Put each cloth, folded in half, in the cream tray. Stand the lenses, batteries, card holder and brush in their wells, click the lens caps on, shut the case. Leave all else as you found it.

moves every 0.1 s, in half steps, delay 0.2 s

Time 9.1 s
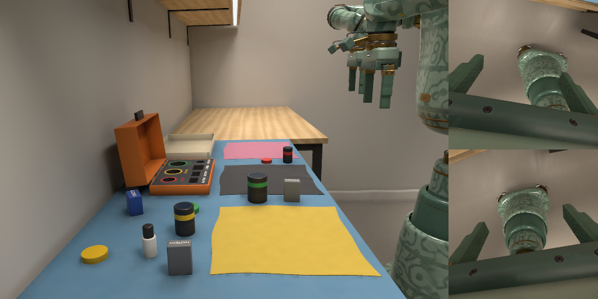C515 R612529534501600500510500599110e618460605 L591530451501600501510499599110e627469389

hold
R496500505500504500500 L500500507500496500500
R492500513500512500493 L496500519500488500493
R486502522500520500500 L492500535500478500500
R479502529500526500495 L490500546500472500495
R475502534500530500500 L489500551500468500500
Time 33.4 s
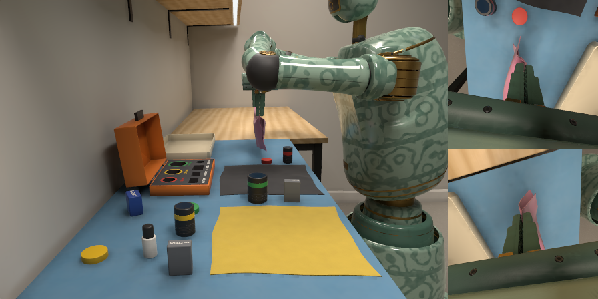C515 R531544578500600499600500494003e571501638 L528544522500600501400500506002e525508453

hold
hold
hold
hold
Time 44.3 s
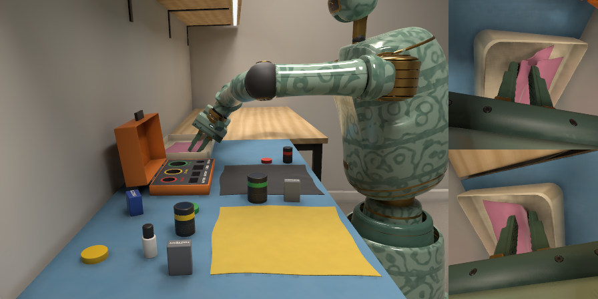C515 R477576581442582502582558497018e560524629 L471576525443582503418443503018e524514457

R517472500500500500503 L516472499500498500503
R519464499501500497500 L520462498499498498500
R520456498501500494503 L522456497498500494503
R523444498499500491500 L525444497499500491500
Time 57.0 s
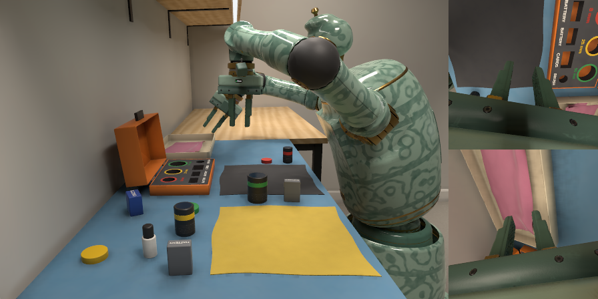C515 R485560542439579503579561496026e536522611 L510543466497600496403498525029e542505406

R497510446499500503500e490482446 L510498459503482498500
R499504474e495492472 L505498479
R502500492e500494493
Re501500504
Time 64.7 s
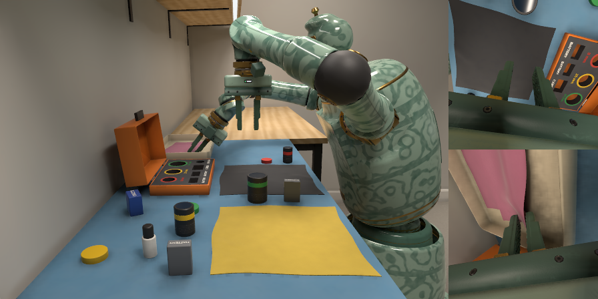C515 R471577525436577503577564497010e529524591 L514543453500600500400500504029e550510396

hold
hold
hold
hold
hold
hold
hold
hold
hold
hold
hold
hold
hold
hold
hold
hold
hold
hold
hold
hold
hold
hold
hold
hold
hold
hold
hold
hold
hold
hold
hold
hold
hold
hold
hold
hold
hold
hold
hold
hold
hold
hold
hold
hold
hold
R500500500500500500495
R500500500500500500495
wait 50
R503494501
R503490501
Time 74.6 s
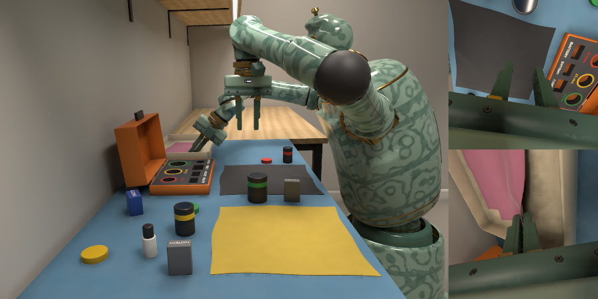C515 R471577525436577503577564497003e529525591 L514543453500600500400500504029e550510396

R503484501
R503480501
R502478503
R502478503
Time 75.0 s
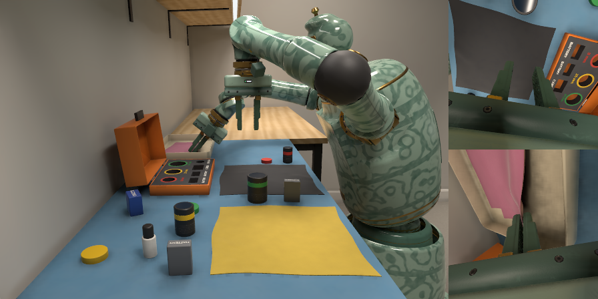C515 R471575525436577503577564497003e529523592 L514543453500600500400500504029e550510396

R499476503499500498500
R499474503499500496500
R497472507500500493500
R496470508500500493500
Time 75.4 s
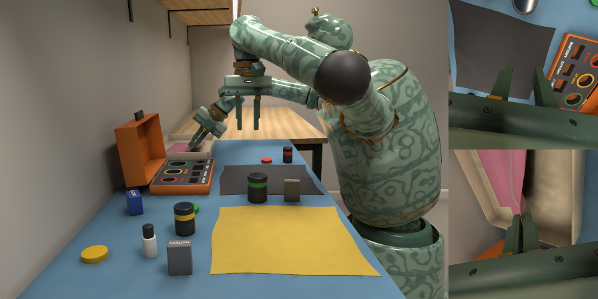C515 R471570525437577502577563496003e530521592 L514543453500600500400500504029e550510396

R493468507500500493500
R493468507
R495474506499500496500
R495480506
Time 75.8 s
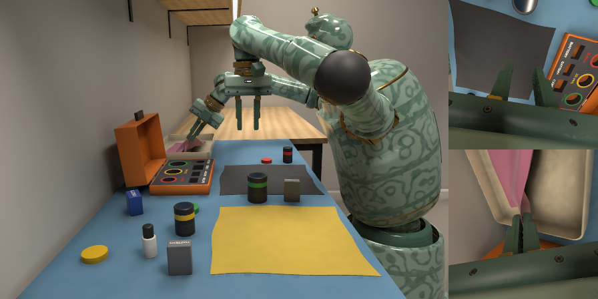C515 R469564527441581502581559497003e530518592 L514543453500600500400500504029e550510396

hold
R500496500
hold
hold
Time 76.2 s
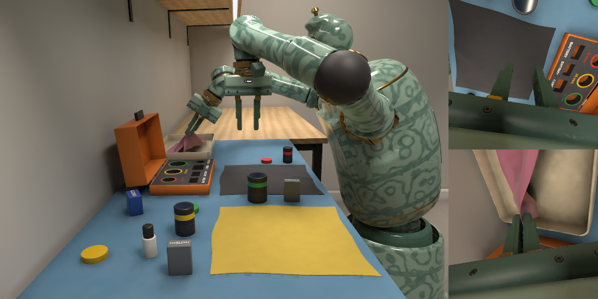C515 R468561528442582502582558496003e531516592 L514543453500600500400500504029e550510396

R498494504501500497500
R495488506
R491482508501500494500
R490478510500500493500
R488476511499500491500
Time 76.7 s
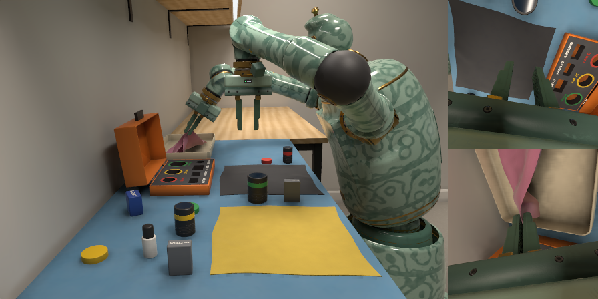C515 R467559529444583502583556497003e531515592 L514543453500600500400500504029e550510396

R488476511499500491500
R487478509500500493500
R487478509500500493500
R491482508501500494500
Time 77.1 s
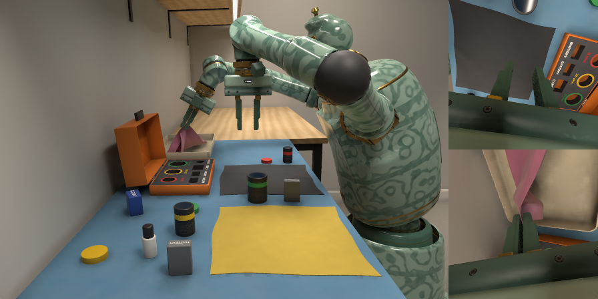C515 R464554531449586502586551496003e532513591 L514543453500600500400500504029e550510396

R495486506499500496500
R498492504
hold
hold
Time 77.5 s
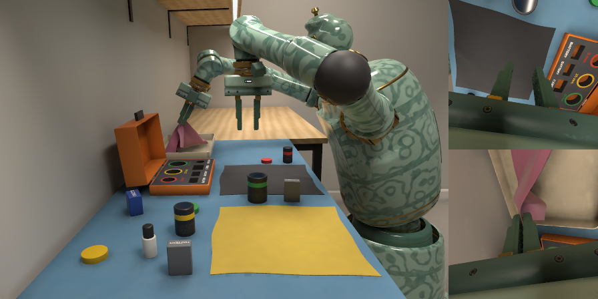C515 R462551532453588502588547496003e532512589 L514543453500600500400500504029e550510396

hold
hold
hold
hold
hold
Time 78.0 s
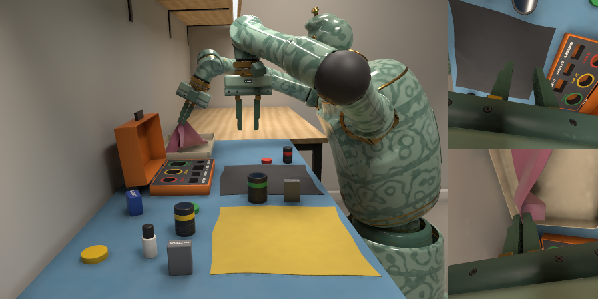C515 R462551533453588502588547496003e532512589 L514543453500600500400500504029e550510396

R490498507
R476498514501500502500
R466500518
R464500518499500503500
R468500517501500504500
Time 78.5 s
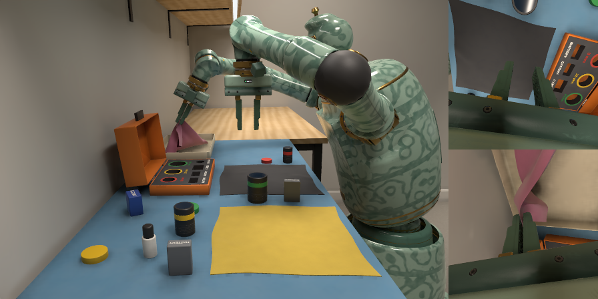C515 R460551534453588502588547496003e532512588 L514543453500600500400500504029e550510396

R475500513
R484500509499500503500
R492500503501500504500
R501506497501500504500
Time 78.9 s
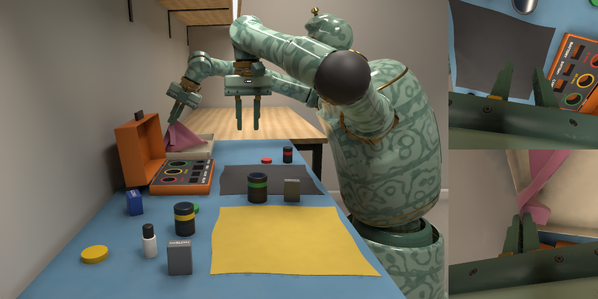C515 R453552538451587502587549496003e531514587 L514543453500600500400500504029e550510396

R509512489501500504500
R516520484
R520524484499500503500
R522526482498500504500
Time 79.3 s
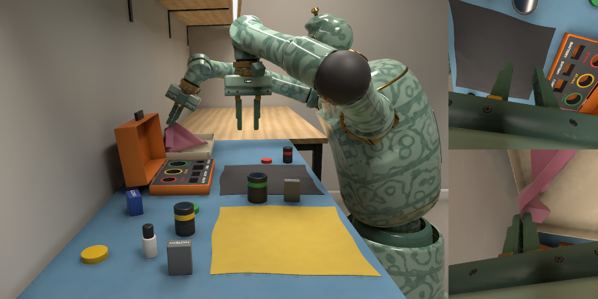C515 R452553537449586502586551497003e530515587 L514543453500600500400500504029e550510396

R522524482501500504500
R521522485
R521520485499500503500
R521520488499500503500
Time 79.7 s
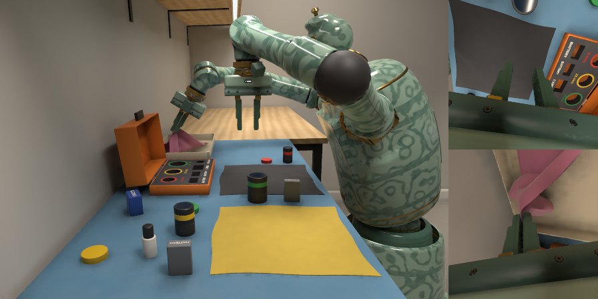C515 R456559533447584502584553496003e530517589 L514543453500600500400500504029e550510396

R521520488499500503500
R523520487499500503500
R523520487501500504500
R522518490501500504500
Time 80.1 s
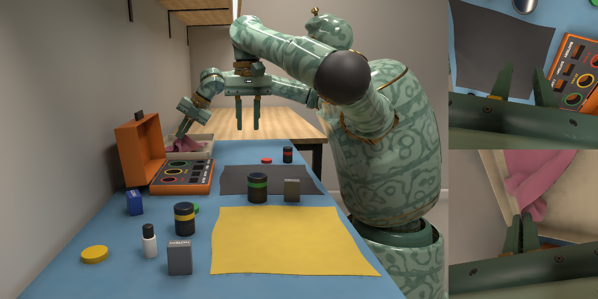C515 R461564530445583502583555496003e530518590 L514543453500600500400500504029e550510396

R522518490501500504500
R522520490501500504500
R522520490501500504500
R523520491501500504500
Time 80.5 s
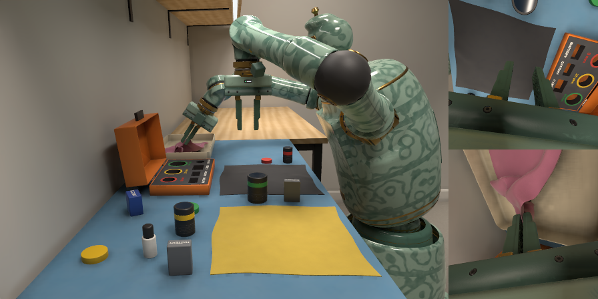C515 R465568528442581503581558496003e530520591 L514543453500600500400500504029e550510396

R526520492499500506500
R526518492
R525518495
R519514496
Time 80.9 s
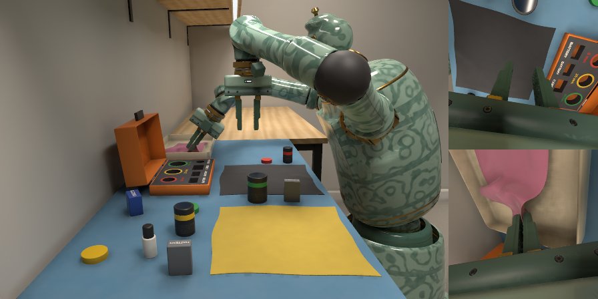C515 R470573526439579503579561497003e529521592 L514543453500600500400500504029e550510396

R515508497
R509502499
hold
hold
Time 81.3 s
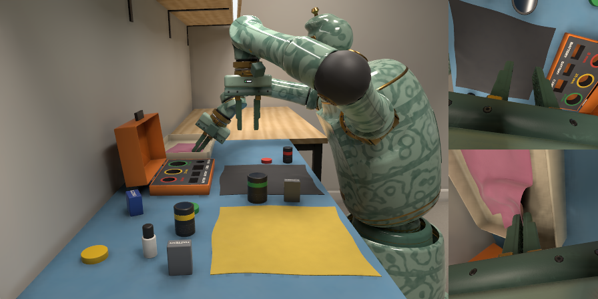C515 R474576525439579502579561496003e529522592 L514543453500600500400500504029e550510396

hold
R506496498
R510496498501500497500
R517496496
R518496495499500496500
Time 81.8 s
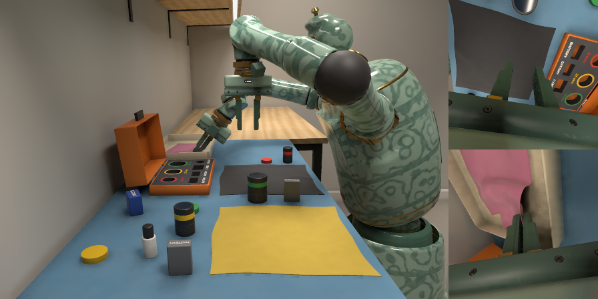C515 R475576525439579502579561496003e529522592 L514543453500600500400500504029e550510396

R521494495500500493500
R521494495500500493500
R518496495499498496500
R512498496501500497500
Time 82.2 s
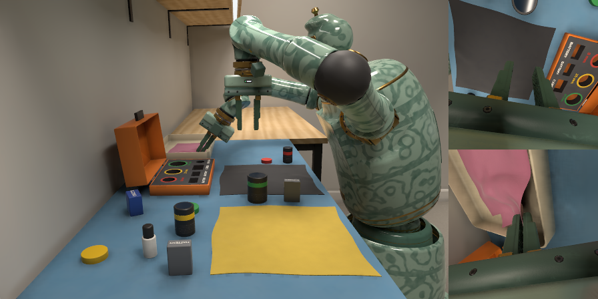C515 R478575524442581502581558496003e529521592 L514543453500600500400500504029e550510396

hold
hold
hold
hold
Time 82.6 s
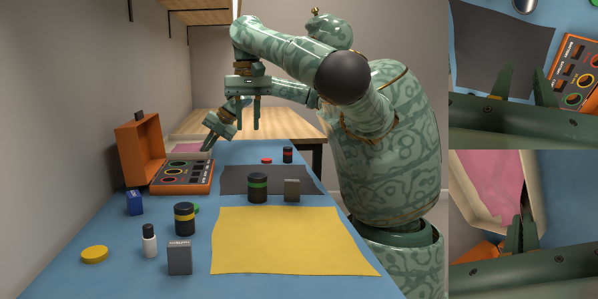C515 R481575523444583502583556497003e530520591 L514543453500600500400500504029e550510396

hold
R503498501499500503500 L478494508
R503496501500500510500e499508506 L451490517500498500494
R503496501500500514500 L427488531
R502496499500500517500 L412486542500500500496
R502494499501500519500e505480497 L411486547
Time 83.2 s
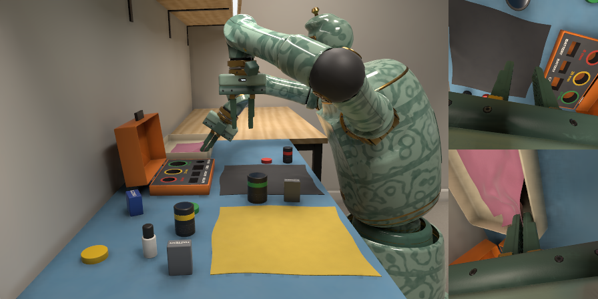C515 R481574523441581502581559497003e530520592 L509542454500600500400500504023e548509399

R503494501502500520500e507470493 L415490549499500503496
R502494499500500522500e508468490 L424494552
R502496499501500519500e507470485 L431496555501500502496
R500494500501500519500e508468480 L441496558
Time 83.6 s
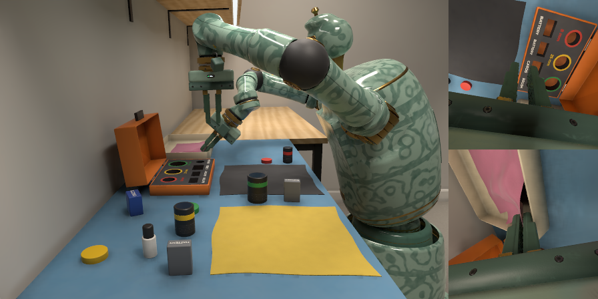C515 R481574523431572503572569497003e530517591 L490539464501600500400501504015e536504413

R501494502501500519500e510466479 L450498561
R503496501500498514500 L461502566
Re505486489 L469506575499502503497
R500498500501500502500 L474516589
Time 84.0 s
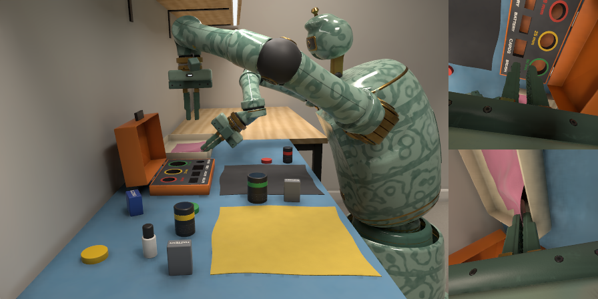C515 R481573523421561503561579497003e532511587 L477539476501600500400501503011e528502429

L477524601
L482534607
L486538607501500502494
L488542596502500503500
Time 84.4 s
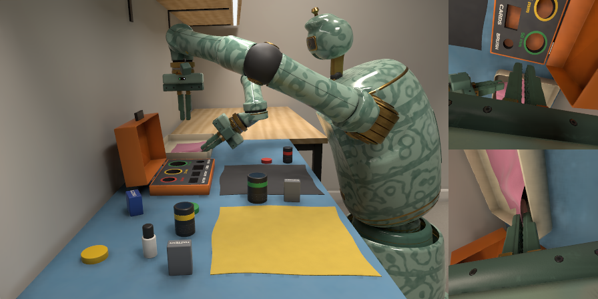C515 R481573523419559503559581498003e533508586 L470543494501600499400501504006e522504447

L490544577
L492544552
L494544531
L496546515
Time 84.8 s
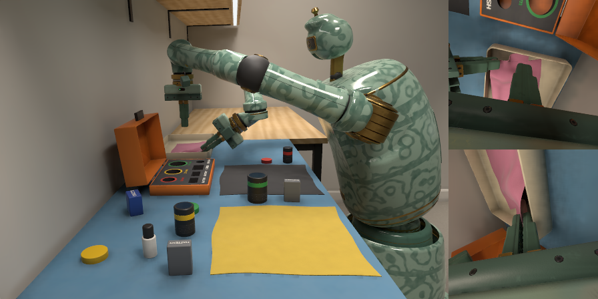C515 R481573523419559503559581498003e533508586 L467552514500600500400500504000e519510466

L497548509
L497552507
L499552506
L499542503
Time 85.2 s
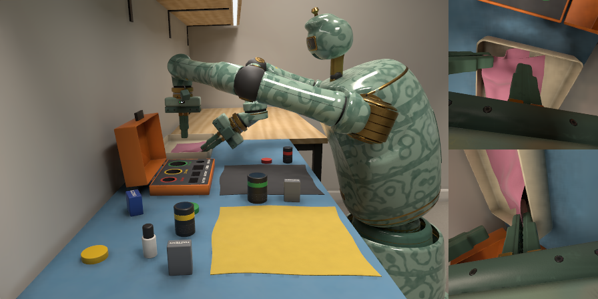C515 R481573523419559503559581498003e533508586 L466562518500600500400500504000e517516469

L500530500
L500514500
hold
hold
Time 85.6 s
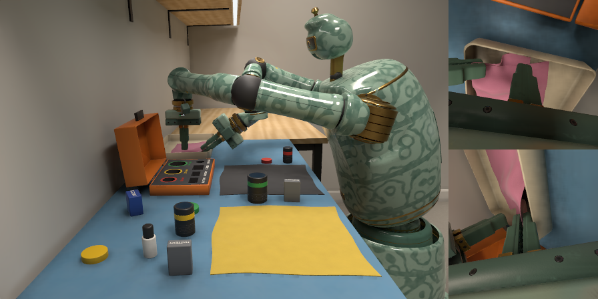C515 R481573523419559503559581498003e533509586 L466572519500600500400500504000e516521467

hold
L506504498500496500500
L509512496500492500500
L511516495500488500500
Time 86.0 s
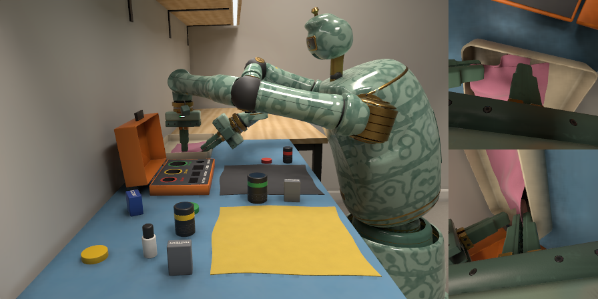C515 R481573523419559503559581498003e533508586 L466572519500600500400500503000e516522467

L512518496500486500500
L509518499
L504518499500496500500
L502516499
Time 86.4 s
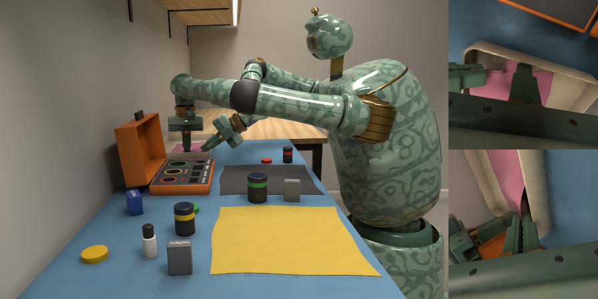C515 R481573523419559503559581498003e533509586 L468576518500600500400500495000e515523464

L500514500
L500508500
L503504501
hold
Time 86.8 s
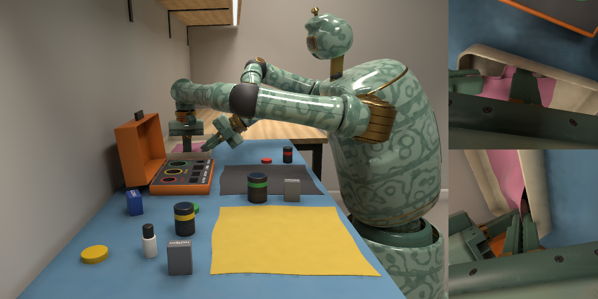C515 R481573523419559503559581498003e533509586 L468580518500600500400500493000e514526464

hold
R503496501
R504492499
R506488498
R506488498 L500506500
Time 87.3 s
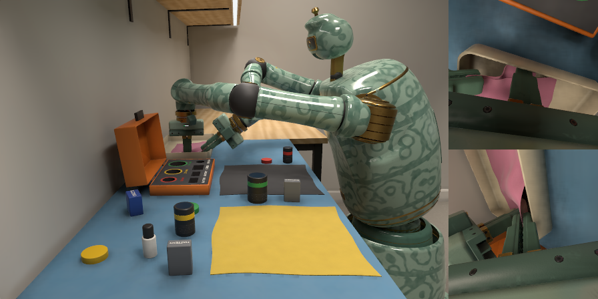C515 R481573523419559503559581498003e533508586 L468580518500600500400500493000e514526463

R507488500
R507486500 L502506499500500500500
R506486498
R506486498
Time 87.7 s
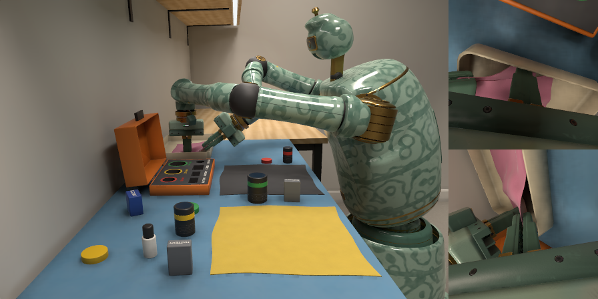C515 R482570523419559503559581498003e533507586 L468580518500600500400500494000e514526464

R507486500 L500506500
R507488500
hold
R506494498
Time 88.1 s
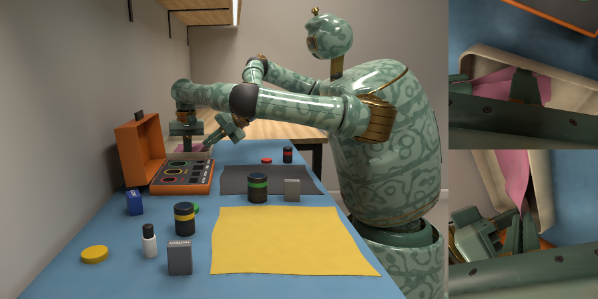C515 R483568523419559503559581498003e534506586 L468580518500600500400500494000e514526463

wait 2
R502498499 L496504498
R497500499
R494504502 L492504498501502504500
R490508502 L487502502500504507500
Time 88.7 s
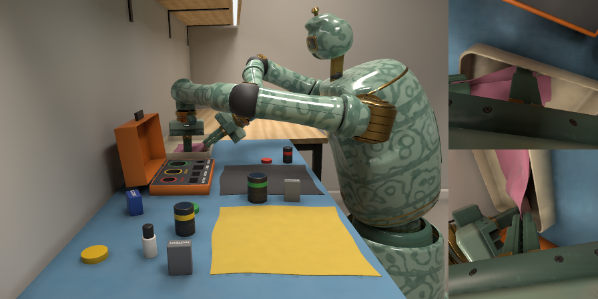C515 R483568523419559503559581498003e534506586 L468580518501600500400501494000e514526463

R486508505 L481502504498506508500
R486508505 L475502505498506508500
R486508505 L475502505498506508500
R486510505 L476502504498504508500
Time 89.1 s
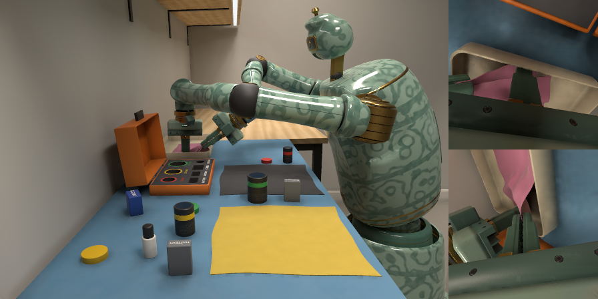C515 R480570523419559503559581498003e533507587 L465580519497600500400497496000e514526464

R486512505 L479502505500506507500
R488512504 L479502505500506507500
R487512502 L479500505500504507500
R487512502 L479500505500504507500
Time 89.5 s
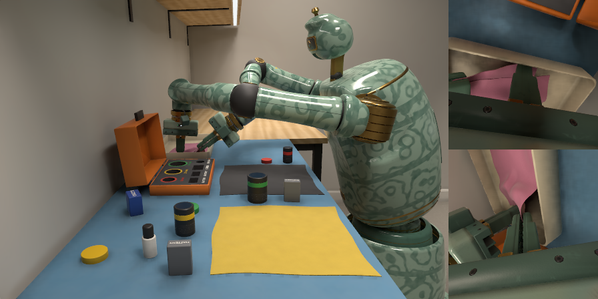C515 R477572524419559503559581498003e532509587 L461579520492600500400492500000e515526468

R491512501 L483500504500504507500
R496508501 L490500502499504506500
L494500502
R500500500
